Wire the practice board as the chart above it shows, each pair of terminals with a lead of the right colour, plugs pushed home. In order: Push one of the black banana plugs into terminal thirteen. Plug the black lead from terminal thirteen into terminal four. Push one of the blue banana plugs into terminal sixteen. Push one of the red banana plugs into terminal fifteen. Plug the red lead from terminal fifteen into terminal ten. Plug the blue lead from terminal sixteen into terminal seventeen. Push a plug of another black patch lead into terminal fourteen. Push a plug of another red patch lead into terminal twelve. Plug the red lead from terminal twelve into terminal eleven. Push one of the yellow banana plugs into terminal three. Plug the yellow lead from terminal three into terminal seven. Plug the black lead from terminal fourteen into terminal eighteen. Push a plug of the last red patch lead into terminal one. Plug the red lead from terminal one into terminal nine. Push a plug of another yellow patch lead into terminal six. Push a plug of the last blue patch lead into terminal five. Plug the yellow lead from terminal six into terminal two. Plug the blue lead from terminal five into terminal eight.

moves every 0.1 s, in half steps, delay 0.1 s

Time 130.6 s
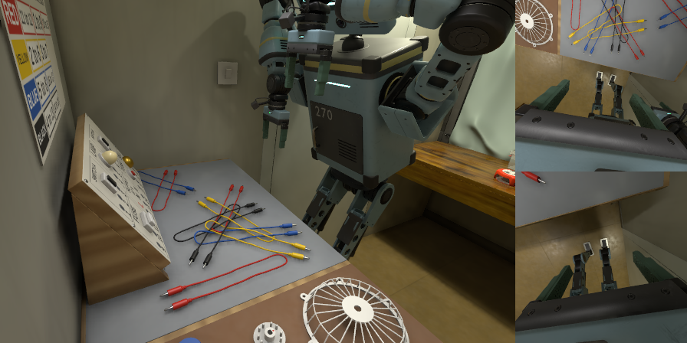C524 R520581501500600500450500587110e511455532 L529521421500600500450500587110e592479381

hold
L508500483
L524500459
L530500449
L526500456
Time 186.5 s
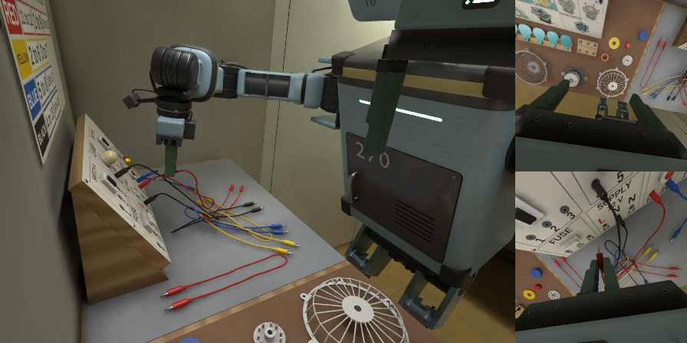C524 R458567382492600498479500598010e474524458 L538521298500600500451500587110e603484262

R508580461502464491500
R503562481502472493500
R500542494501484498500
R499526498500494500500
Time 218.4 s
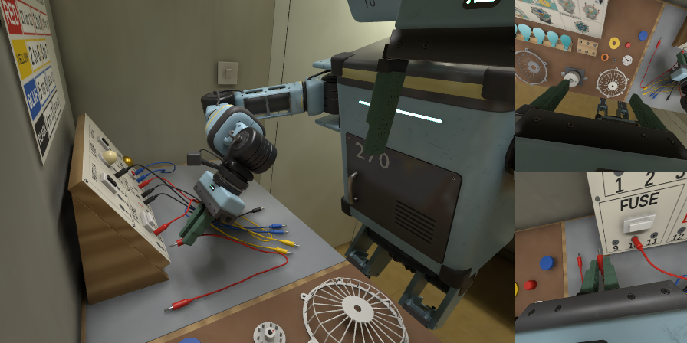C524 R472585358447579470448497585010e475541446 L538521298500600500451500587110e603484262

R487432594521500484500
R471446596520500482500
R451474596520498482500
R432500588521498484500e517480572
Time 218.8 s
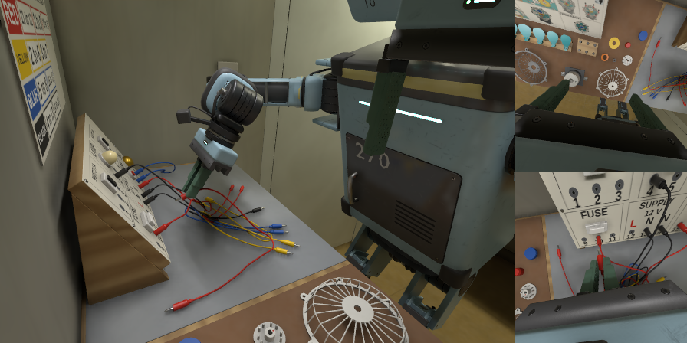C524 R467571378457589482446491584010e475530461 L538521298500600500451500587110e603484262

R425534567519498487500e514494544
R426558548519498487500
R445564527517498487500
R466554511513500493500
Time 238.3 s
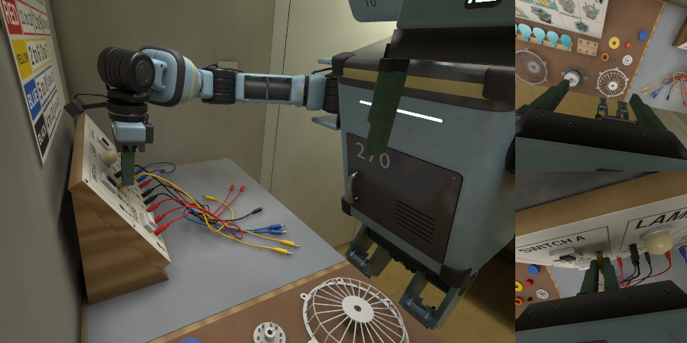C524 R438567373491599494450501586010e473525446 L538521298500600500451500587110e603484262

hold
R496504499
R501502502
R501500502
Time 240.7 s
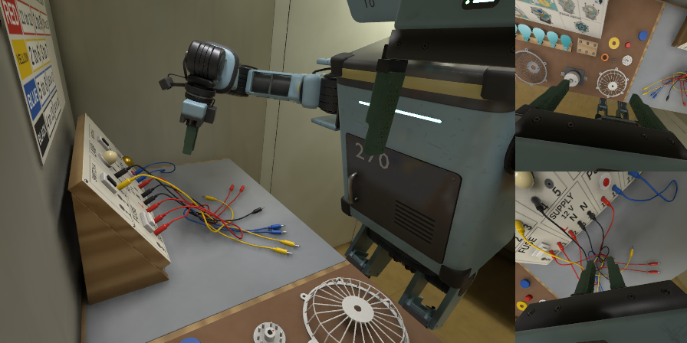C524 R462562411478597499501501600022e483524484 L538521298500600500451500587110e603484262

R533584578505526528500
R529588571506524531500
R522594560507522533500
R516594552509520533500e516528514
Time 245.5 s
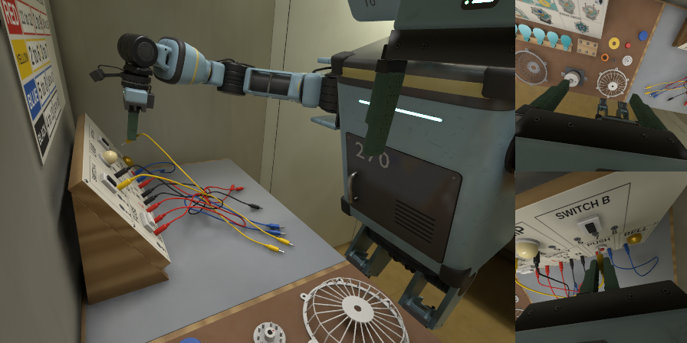C524 R419560420487599491454502589010e481522479 L538521298500600500451500587110e603484262

R489520497502494499500
R494508500500498500500
hold
hold
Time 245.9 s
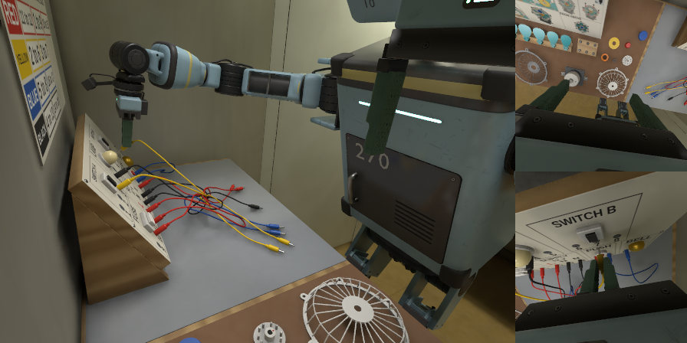C524 R417564419488599492451501587010e479522476 L538521298500600500451500587110e603484262

R500502500
hold
hold
R500500500
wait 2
R494502493499498502500
R487504489497496505500
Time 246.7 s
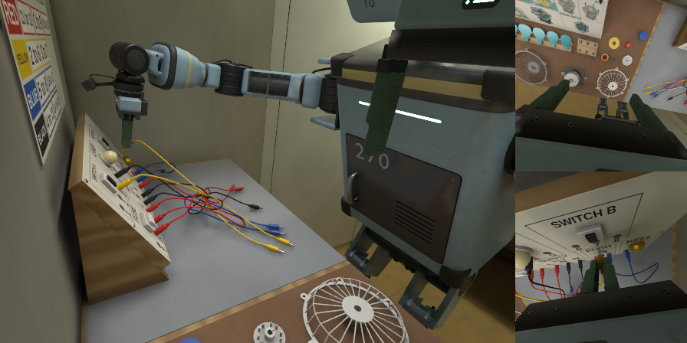C524 R417564419488599492451501587010e479523476 L538521298500600500451500587110e603484262

R485506489
R486508493
R486510493
R485510491
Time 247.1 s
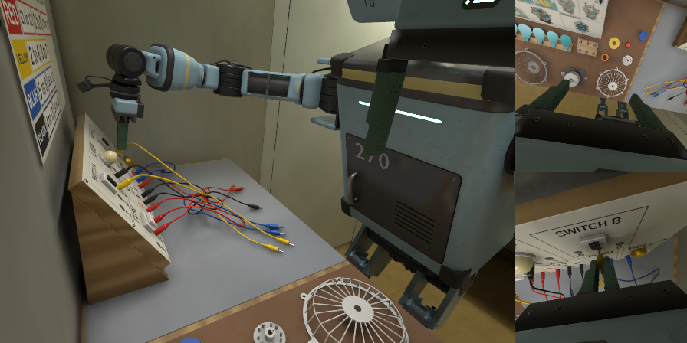C524 R414566417486599491449501586010e478523473 L538521298500600500451500587110e603484262

R481512490
R481512490
R483512492499500502500
hold
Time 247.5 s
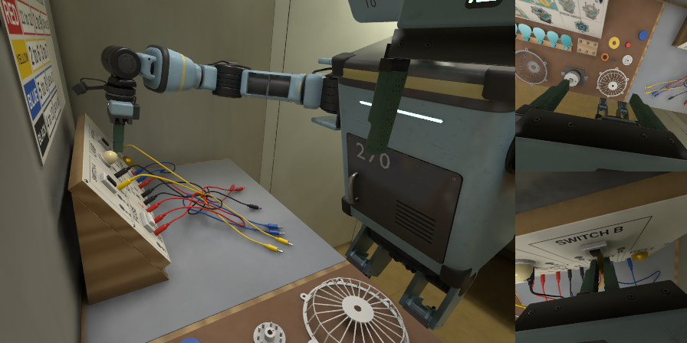C524 R412567416487599491449501586010e477524470 L539521298500600500451500587110e603484262

R496504499
R501500502
hold
hold
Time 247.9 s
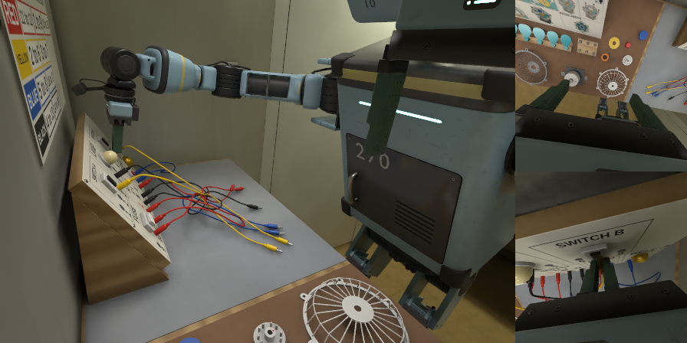C524 R412567415487599491449501586010e477524471 L538521298500600500450500587110e603484262

hold
hold
hold
R500500500500500500510
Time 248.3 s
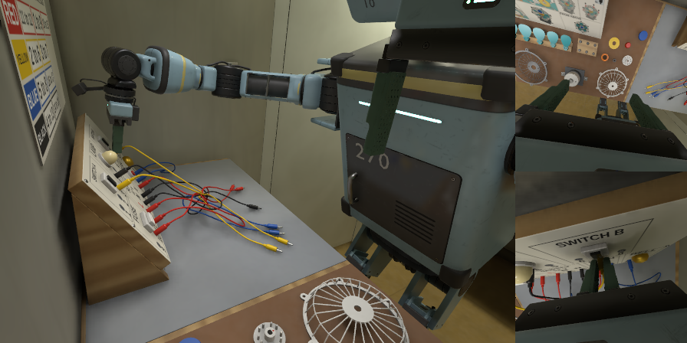C524 R412567416486599491449501586010e477524471 L538521298500600500450500587110e603484262

R500500500500500500507
hold
hold
R500498500
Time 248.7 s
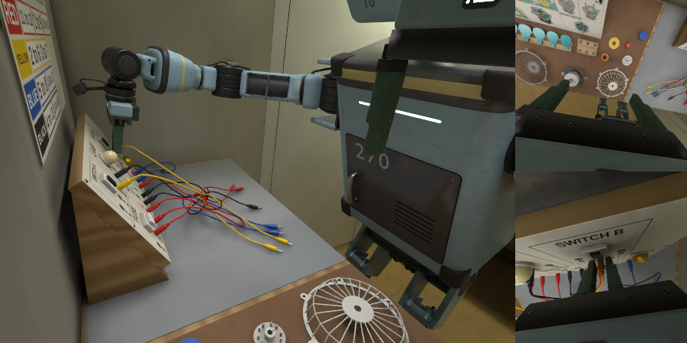C524 R412567416486599491449501586017e477524471 L538521298500600500451500587110e603484262

R505492503
R509480504
R520462507498488501500
R536446511497474503505
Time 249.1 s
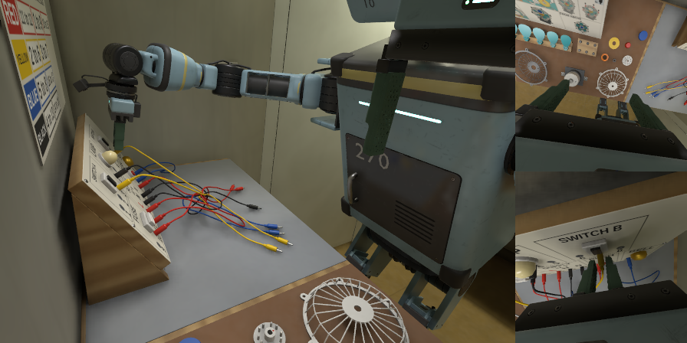C524 R413564416486599490448501585017e478523472 L538521298500600500451500587110e603484262

R555446513495456505500
R571454510494442508500
R581470508491434506500e533494564
R588484506491432504500e537498563
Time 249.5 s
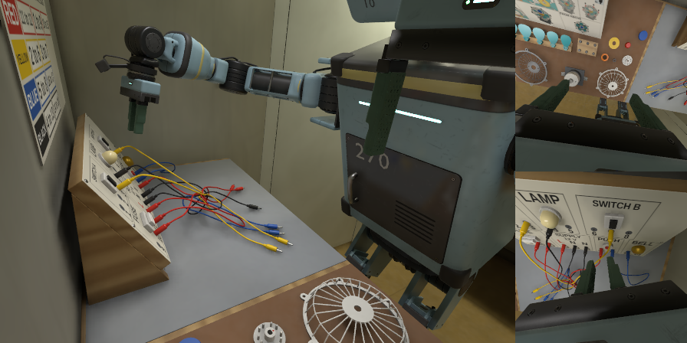C524 R426553419486597481421501562022e482521483 L538521298500600500451500587110e603484262

R592500505490432503500e538504558
R592512503488432503500
R594518502488432501500
R594524502489432499500
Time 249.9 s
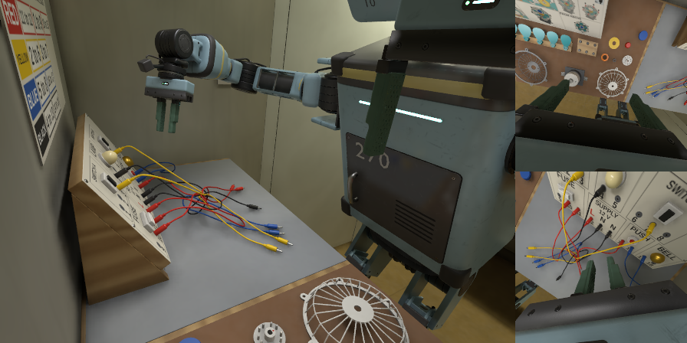C524 R446553420495595469401500515022e491522496 L538521298500600500451500587110e603484262

R589530501489432497500
R589536501488432495500
R587542502488432495500
R585544502488432495500
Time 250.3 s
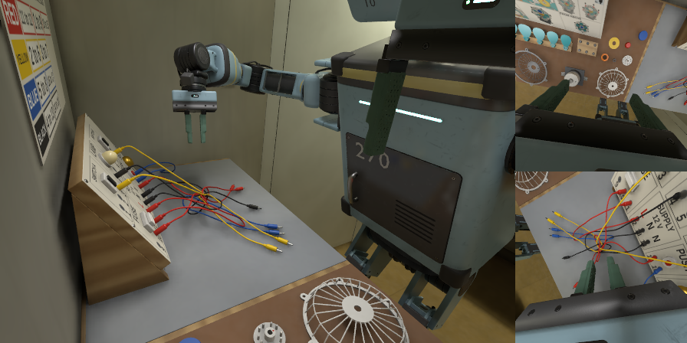C524 R466560420514592463406501465022e498523504 L538521298500600500451500587110e603484262

R583548503490432492500
R582552505491432490500
R576556507491432490500
R572558506493432489500
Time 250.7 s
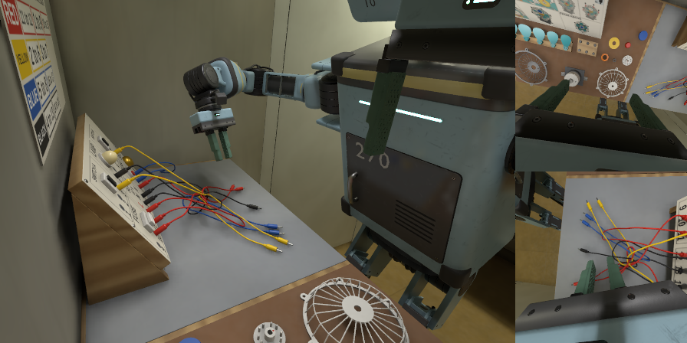C524 R484571421537588470436501423022e500525506 L538521298500600500451500587110e603484262

R566562508495434489500e477518477
R560566509497434488500
R552570509497434488500
R546574509499434488500
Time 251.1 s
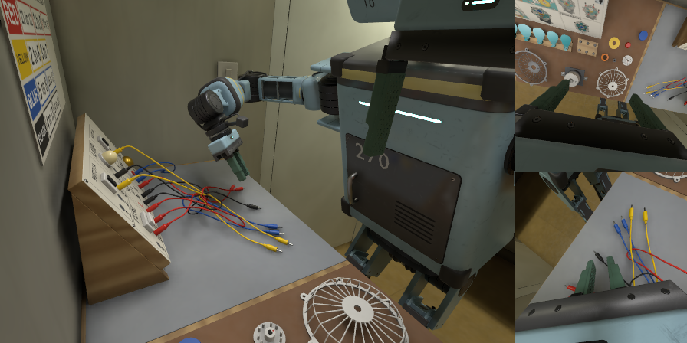C524 R498585423555583490482500402022e496530502 L538521298500600500451500587110e603484262

R529566509500442492500
R517552508500456494500
R505534505501474496500
R502520501501488498500
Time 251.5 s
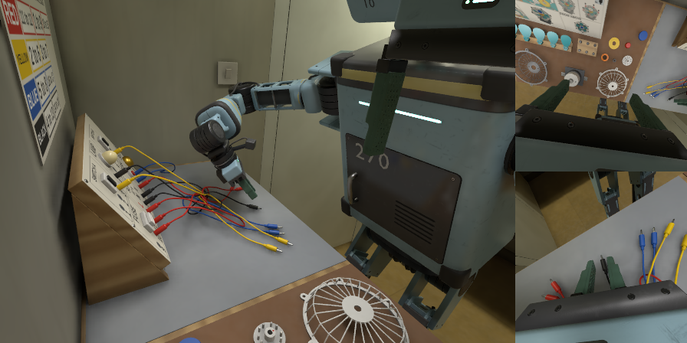C524 R504598425560579512520500402022e490538492 L538521298500600500451500587110e603484262

R501510502500496500500
R500506500
hold
hold
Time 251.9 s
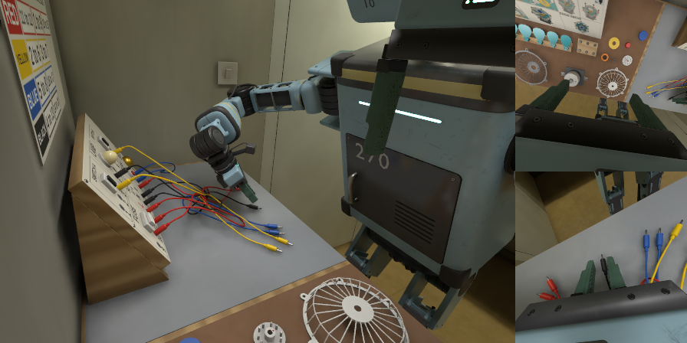C524 R504600425560579514524500403022e489540491 L538521298500600500451500587110e603484262

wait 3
R499502498497498511500
R498506499494496524500
R497508497493496529500
R499508496493498529500
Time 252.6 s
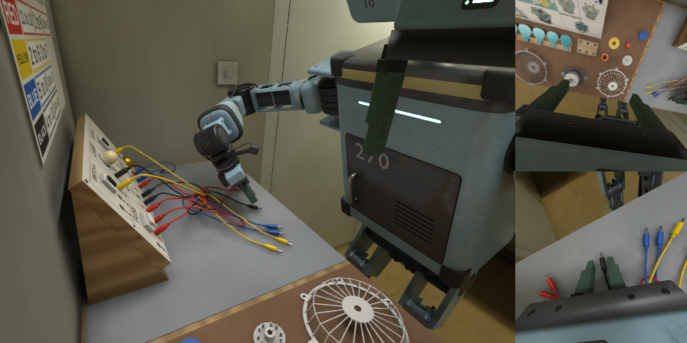C524 R504601425552584513525500403022e490539492 L538521298500600500451500587110e603484262

R499508496491498529500
R497510497493496527500
R498520499496498518500
R500528500
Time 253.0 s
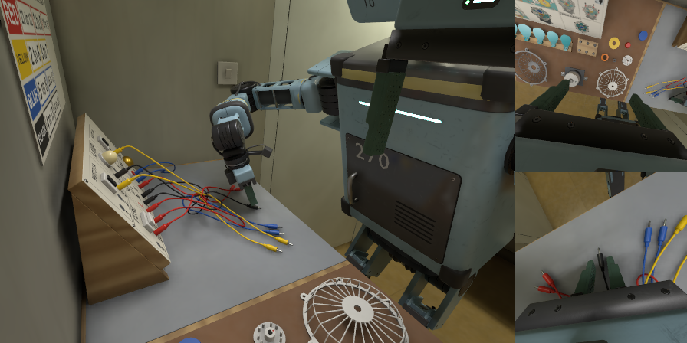C524 R503603424533594509527500404022e492538495 L538521298500600500451500587110e603484262

R500524500e499502498
R500514500e499498498
R500506500e500498500
hold
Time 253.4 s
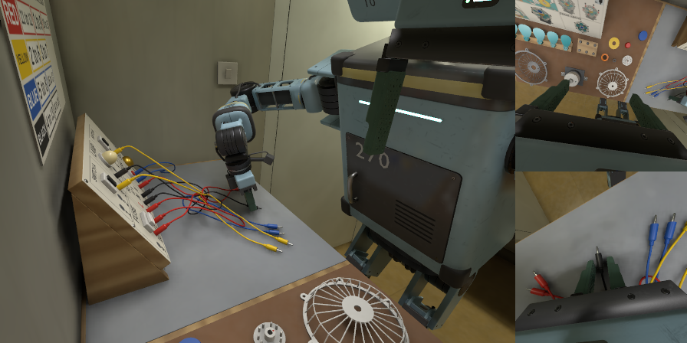C524 R503607424530595509527500404022e492539494 L538521298500600500451500587110e603484262

hold
R500500500500500500478
R500500500
hold
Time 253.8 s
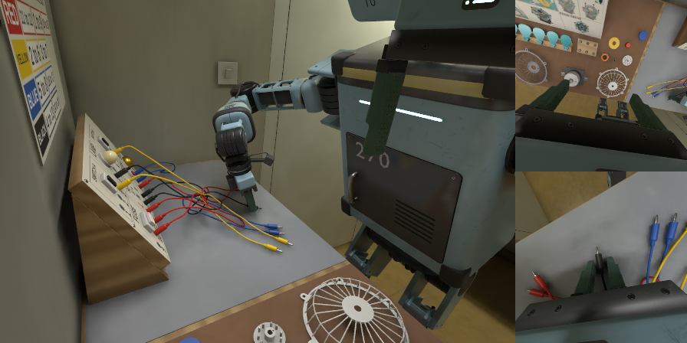C524 R504608424530595509527500404018e492539494 L538521298500600500451500587110e603484262

hold
hold
hold
R498490501
R496476501500502500500
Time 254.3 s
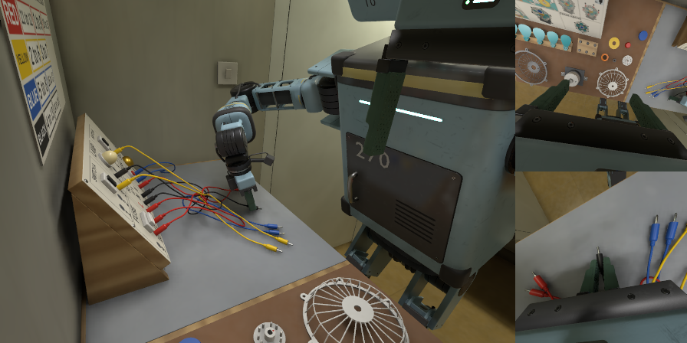C524 R504607424531595509527500404010e492539494 L538521298500600500451500587110e603484262

R488456503498514501500
R477442506499530502500
R461438510501548504500
R450440513501562504500
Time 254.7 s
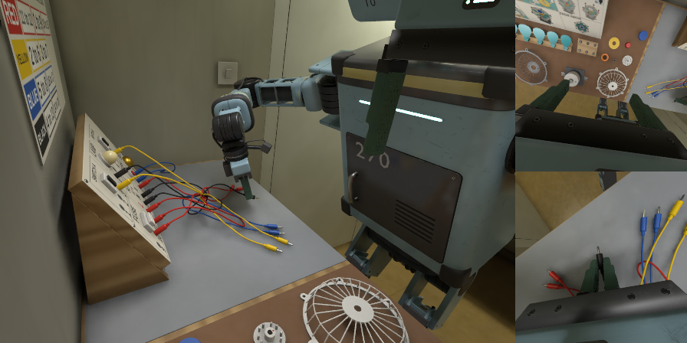C524 R500597425530595503512500401010e494535498 L538521298500600500451500587110e603484262

R440448516499568504500
R434454517499568504500
R429460521501568504500
R427466521503568503500
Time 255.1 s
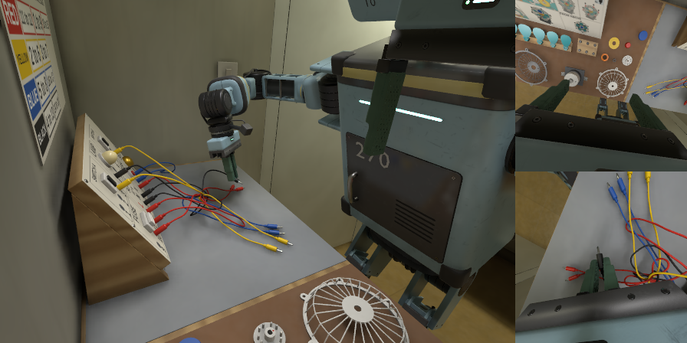C524 R486586428525596489461500408010e500528506 L538521298500600500451500587110e603484262

R423470522503568503500
R421472523503568503500
R422476525503568503500
R420480525505568503500
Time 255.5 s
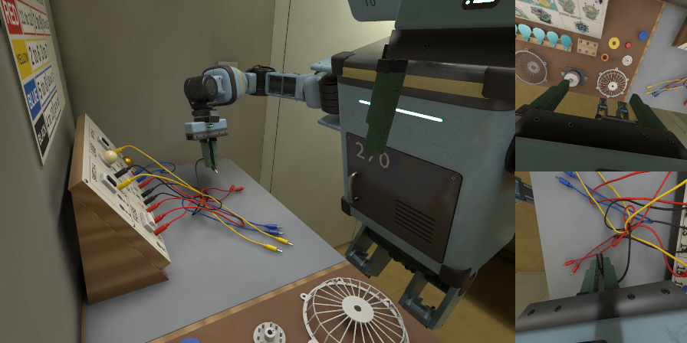C524 R469579433516597481421501439010e503525509 L538521298500600500451500587110e603484262

R418484526505568503500
R418488526505568503500
R418490528505568503500
R418494528504568501500
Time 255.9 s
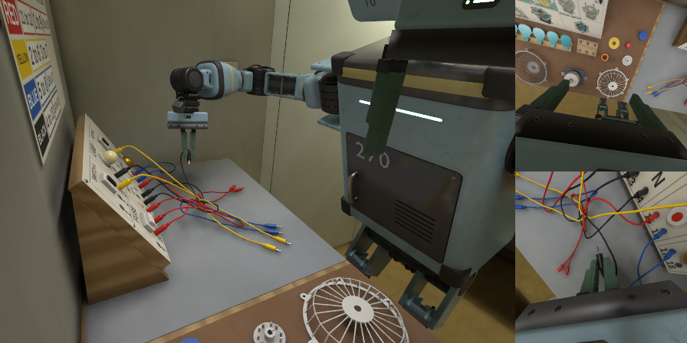C524 R451576439504598479401501487010e502525508 L538521298500600500451500587110e603484262

R418498526504568501500e478500481
R418502526504568501500e476498477
R418508526504568501500
R422516527506568498500
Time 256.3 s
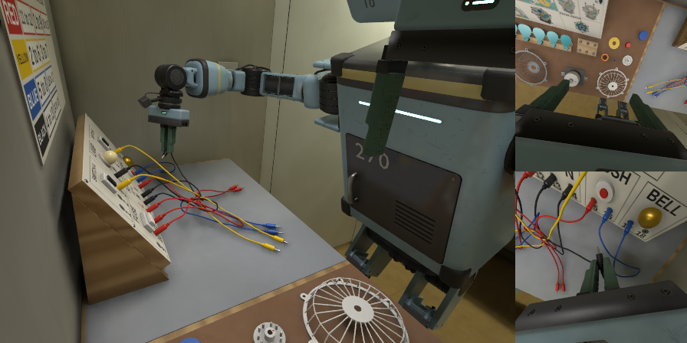C524 R433576445494598483408501538010e497526503 L538521298500600500451500587110e603484262

R426528524504568499500
R431538520504566499500
R450542513504556499500
R470538506502540499500
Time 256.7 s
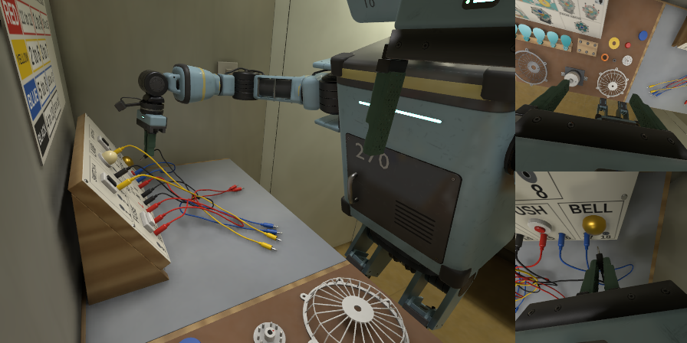C524 R417583450489599490437501578010e491528496 L538521298500600500451500587110e603484262

R486526504502524499500
R496516501500510500500
R498510501
hold
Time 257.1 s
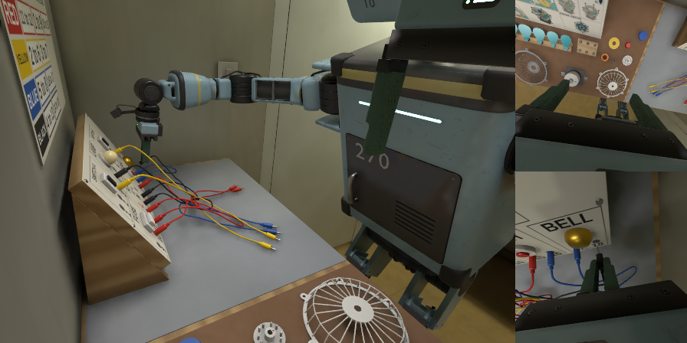C524 R415588450488599492451501587010e488531492 L538521298500600500451500587110e603484262

hold
hold
hold
hold
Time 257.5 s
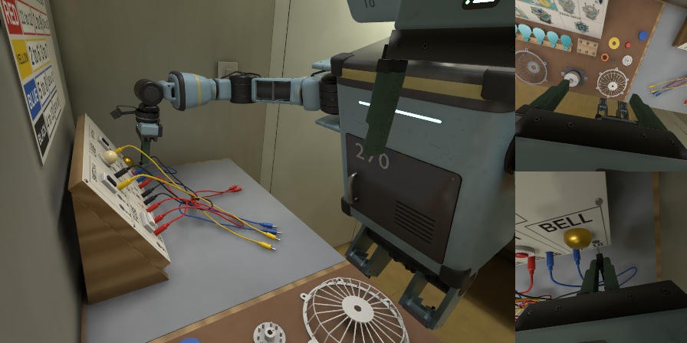C524 R415588450488599492450501587010e488531492 L538521298500600500451500587110e603484262

hold
R497504497501500498500
R494506491503502497500
R489508490
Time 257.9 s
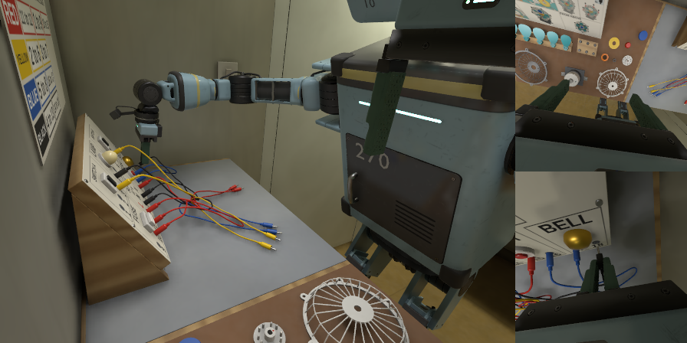C524 R414589450490599493450501587010e488531492 L538521298500600500451500587110e603484262

R488508493502500499500
R488510493
R485510491
R483512490
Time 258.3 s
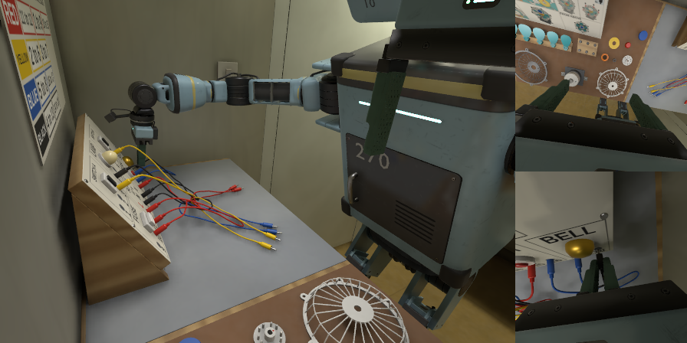C524 R412590448490599494451500587010e486532488 L538521298500600500451500587110e603484262

R481514490
R485512491
hold
R498504499
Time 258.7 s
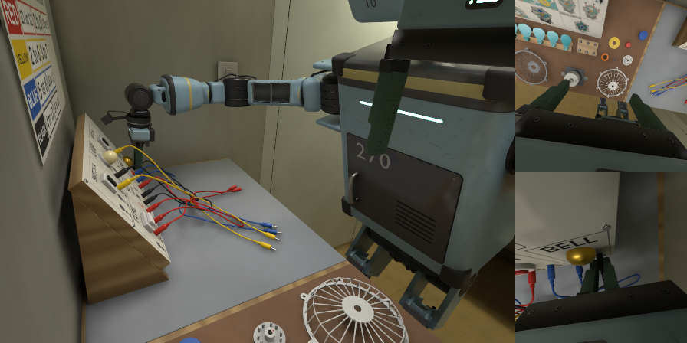C524 R410591447491599495451500587010e484533485 L538521298500600500451500587110e603484262

R502500501
R502498501
hold
hold
